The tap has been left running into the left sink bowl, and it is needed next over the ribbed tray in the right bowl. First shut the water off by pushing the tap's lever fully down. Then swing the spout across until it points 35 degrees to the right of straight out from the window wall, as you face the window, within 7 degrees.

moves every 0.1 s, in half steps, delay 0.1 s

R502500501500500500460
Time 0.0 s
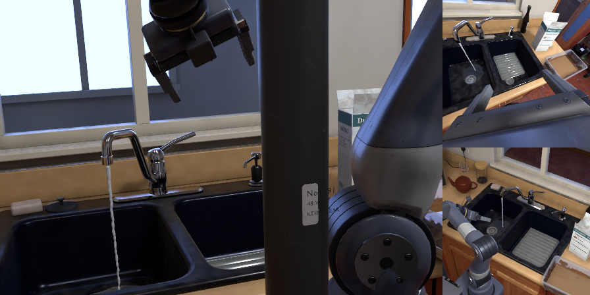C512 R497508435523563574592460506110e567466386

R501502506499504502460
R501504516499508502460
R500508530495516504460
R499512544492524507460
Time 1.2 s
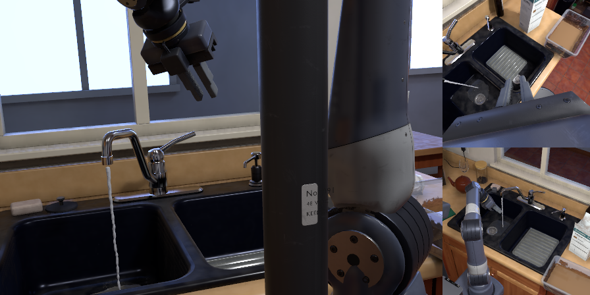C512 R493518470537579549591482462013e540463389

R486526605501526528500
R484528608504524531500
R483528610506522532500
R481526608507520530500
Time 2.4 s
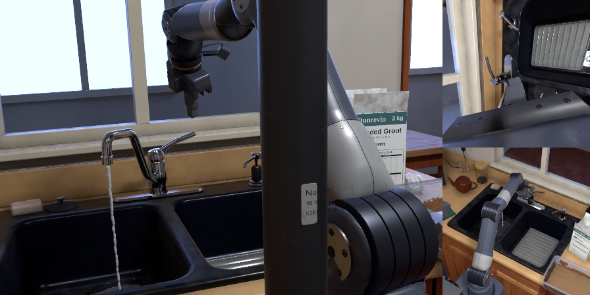C512 R482536545498586551553544428000e518482438

R481528608514514531500
R483530610516514532500
R482528601516512532500
R483524592516510529500
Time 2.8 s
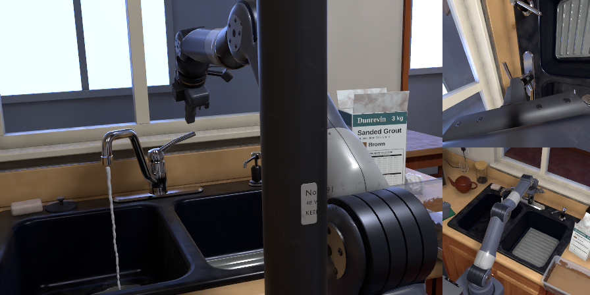C512 R479543568485578560534561429000e517496453

R486516572515508524500
R490510550512506517500
R494502525
hold
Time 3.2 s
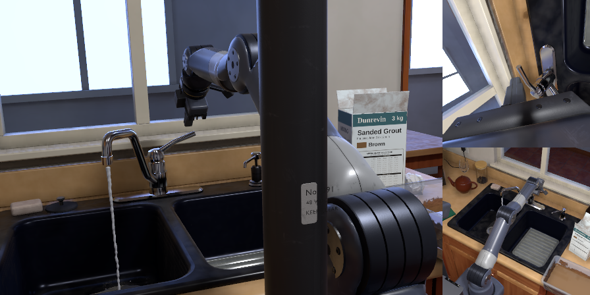C512 R477546579479571567522570432000e516504460

R500498500502500501500
hold
hold
R500506500
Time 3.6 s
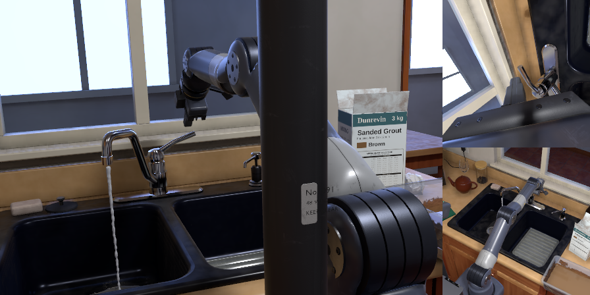C512 R476546580479571567522571433000e516506461

R500516500
R499528502
R499534502
R502532501
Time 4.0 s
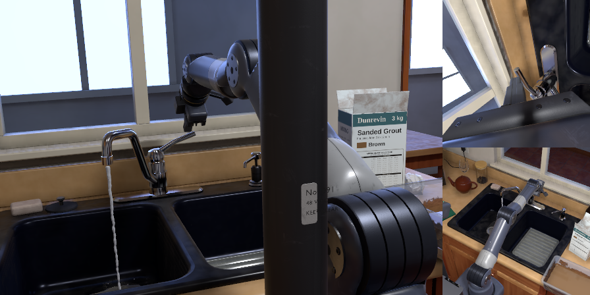C512 R476551581479571567522571433000e516507461

R504526501
R506524502
R506526502
R506526502
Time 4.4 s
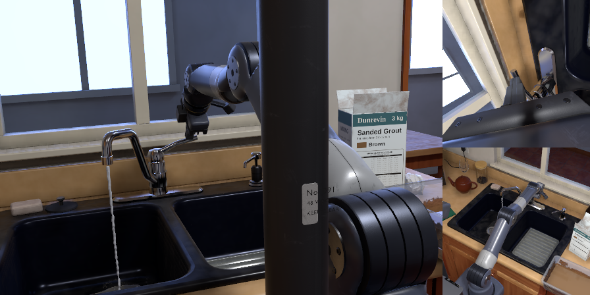C512 R477556581479571568522571433000e516508462

R503524502
R502516501
hold
hold
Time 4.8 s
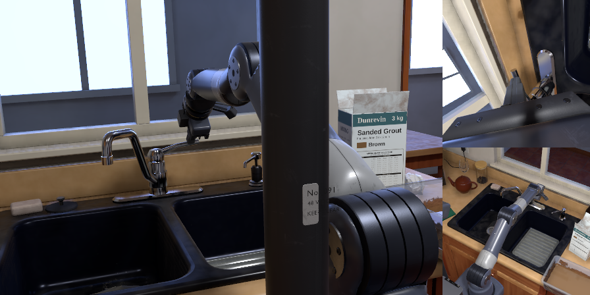C512 R478558581479570568522572434000e516508462

hold
R502502497
R503484492
R500450483
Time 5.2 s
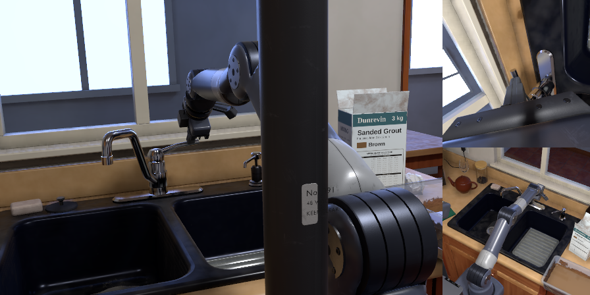C512 R478558581479571568522571433000e517508462

R496420472
R481410456499496502500
R464414448497494500500
R443430440497494498500
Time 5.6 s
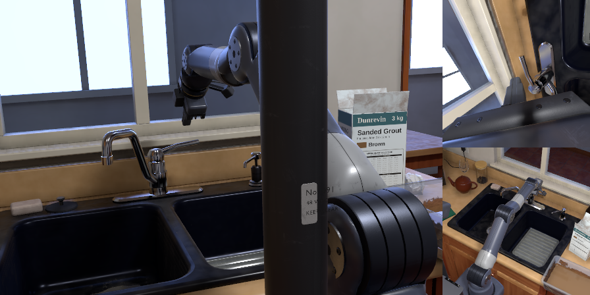C512 R475542574477571567523571433000e517500457

R428450436497492498500
R416468435496490499500
R411480436496490499500
R411488436497490498500
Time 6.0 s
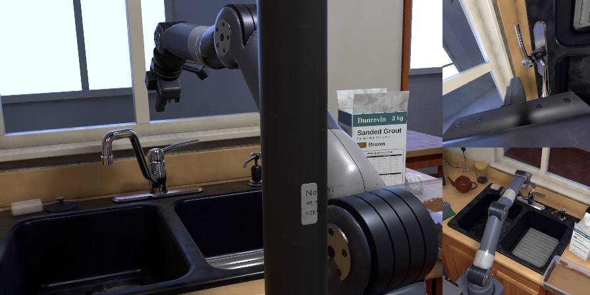C512 R456532559474573563528568432000e510493448

R409490434497490498500
R411490436496490499500
R411494436494490498500
R424514441491492496500
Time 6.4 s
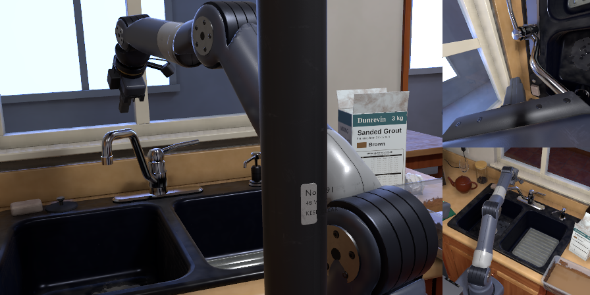C512 R438531547471575559534566433000e504493444

R440536450489494494500
R468554466486496495500
R490564477485496494500
R504556488488498493500
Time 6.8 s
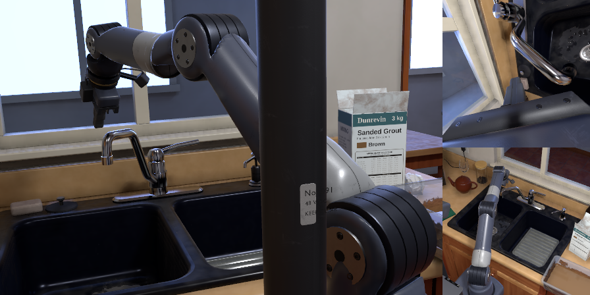C512 R427540538472581551539558429000e497497443

R506540492492500497500
R506518495496500499500
hold
R503498500
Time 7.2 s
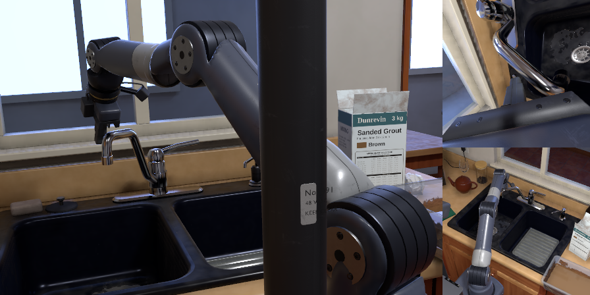C512 R427548537474585546541553426000e495499444

hold
R504498498
R511498496498500499500
R518498493495500496500
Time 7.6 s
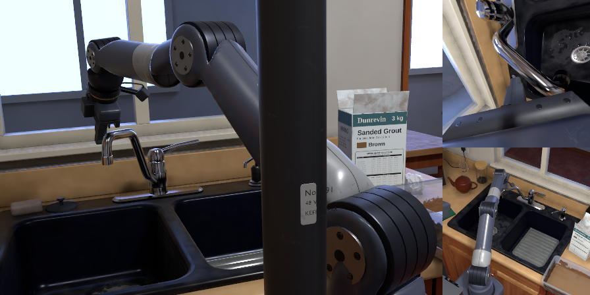C512 R427548537474585546541553426000e495499444

R526498489491502496500
R532498487491502496500
R543498482489502494500
R554498478489504494500
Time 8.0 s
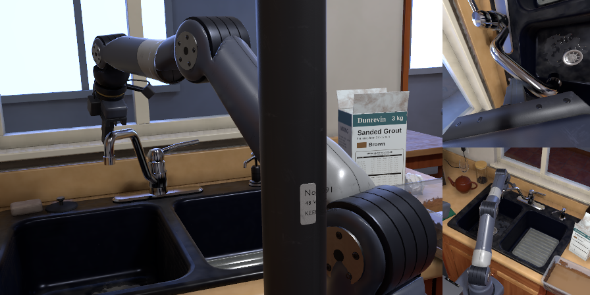C512 R433548535477588541542547422000e497498444

R567498478494504495500
R574498481497504498500
R576498485500506500500
R576498492500506500500
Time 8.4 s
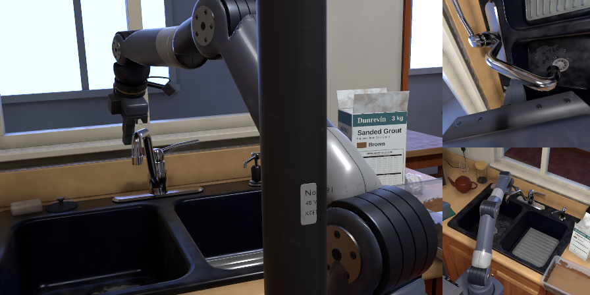C512 R447548531481591538541542419000e504489440

R576498499500506500500
R575498506500508500500
R576496512500508500500
R574496515498506499500
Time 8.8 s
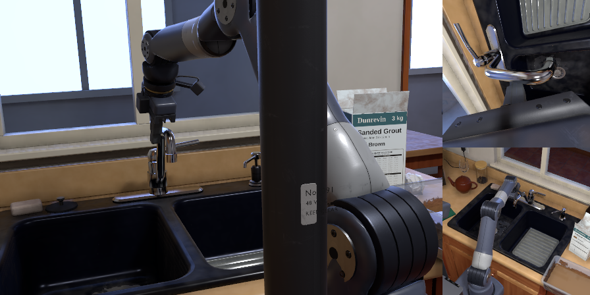C512 R462548531483590539536543417000e513482436

R573498522500508500500
R568498526500508500500
R561498528500508500500
R551498528500506500500
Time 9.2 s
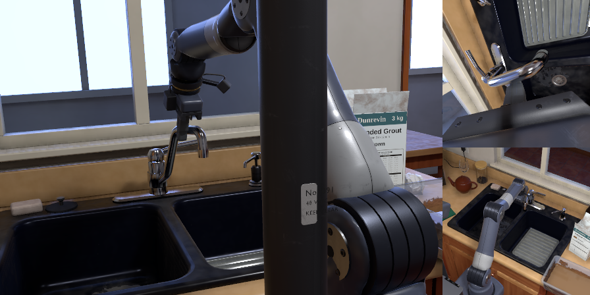C512 R477548537485591539532542415000e519481437

R539498524500504500500
R533498520501504498500
R525498516501504498500
R520498513
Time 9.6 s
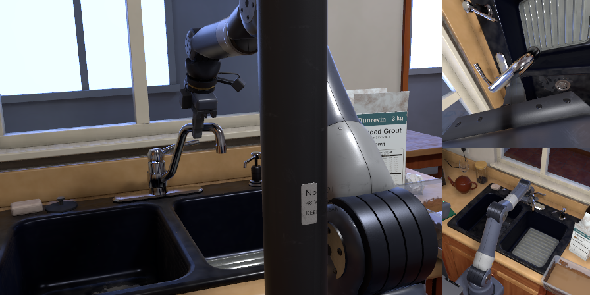C512 R485548542486591540529542414000e522482440

R512498507
hold
hold
hold
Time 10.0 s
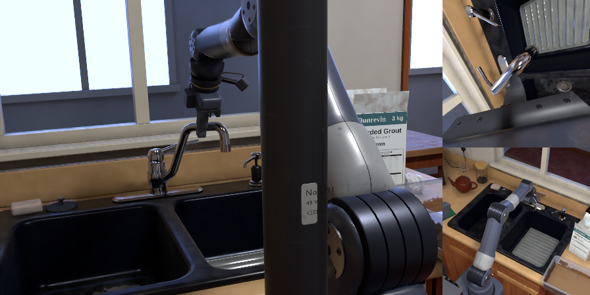C512 R487548543487591540529542414000e522483441

hold
R502496497
hold
R502496497
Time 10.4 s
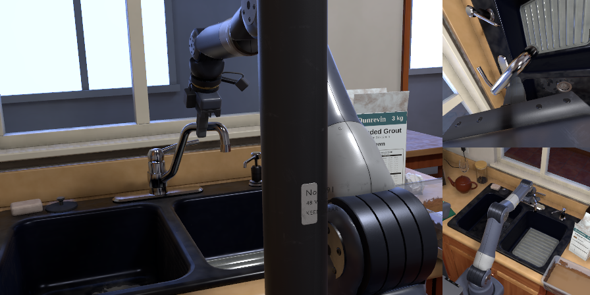C512 R487548543487591540529542414000e522483441

hold
hold
hold
R501486488
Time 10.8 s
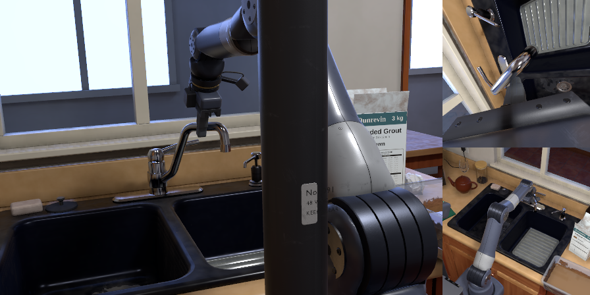C512 R487548543487591540529542414000e522483441

R501470478
R503450462
R506438449500500500540
R511434438500500500540
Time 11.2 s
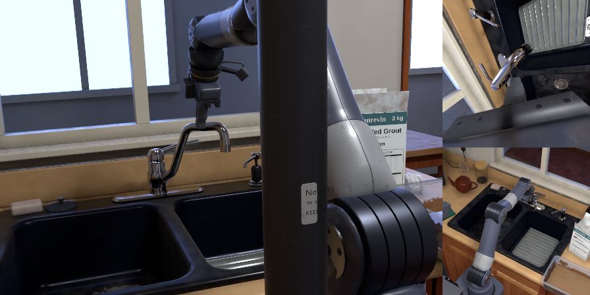C512 R487538536487590541529543414003e524477433

R518438433499500502540
R524442428499500502540
R527444428500500500540
R526448429498500499540
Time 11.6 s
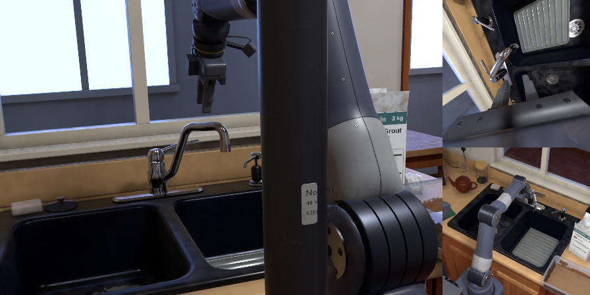C512 R491527523486590541528543414034e528471423

R525452434498500499540
R520464450500500500540
R512476467500500500540
R508486483498500499540
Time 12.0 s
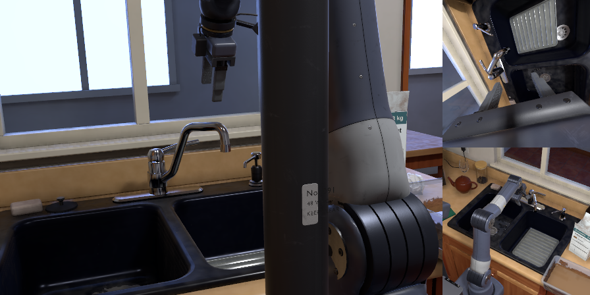C512 R495518510486590541529543414070e533466409

R504496495498500499535
hold
hold
hold
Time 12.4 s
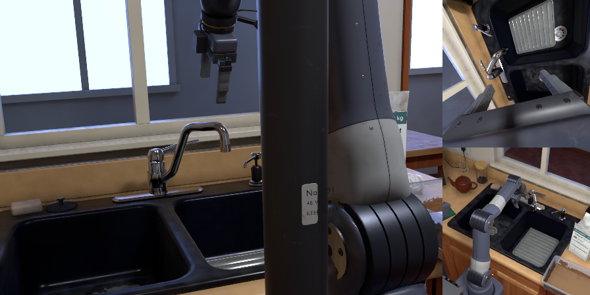C512 R495517509487591540529542414106e534465407

hold
hold
hold
R503500500
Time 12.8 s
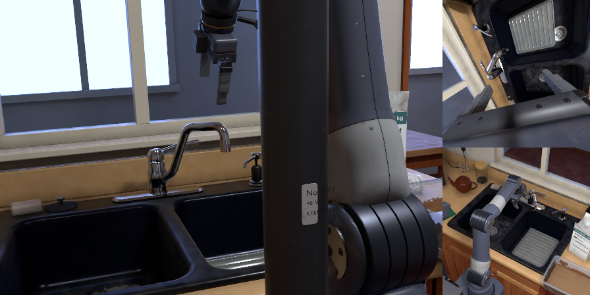C512 R495517509487591540529542414110e534465407

hold
hold
hold
hold
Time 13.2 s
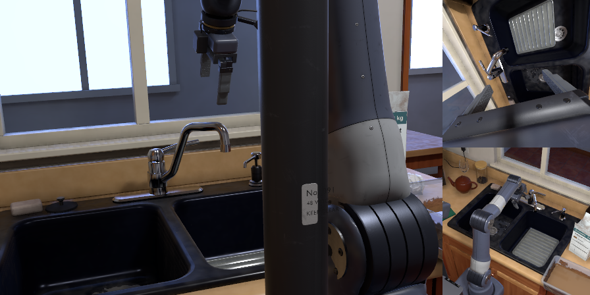C512 R496518509487591540529542414110e534465407

hold
hold
hold
hold
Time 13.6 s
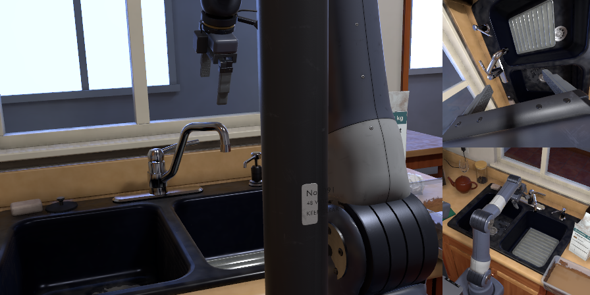C512 R496518509487591540529542414110e534465407

hold
hold
hold
hold
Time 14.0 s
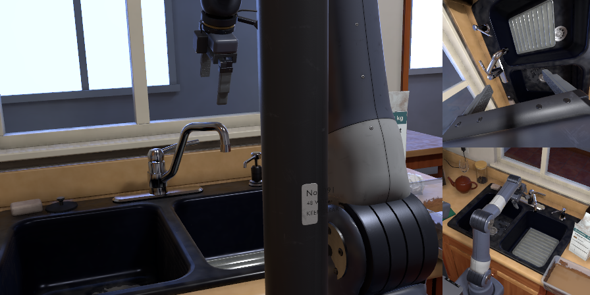C512 R496518509487591540529542414110e534465407

hold
hold
hold
hold
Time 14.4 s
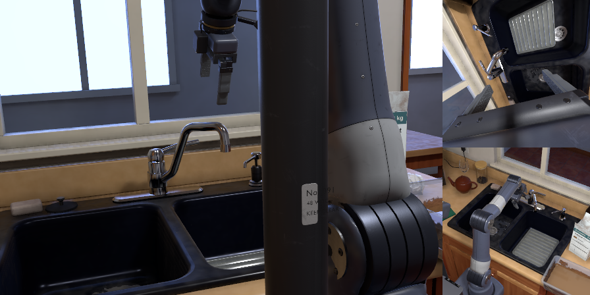C512 R496518509487591540529542414110e534465407

done
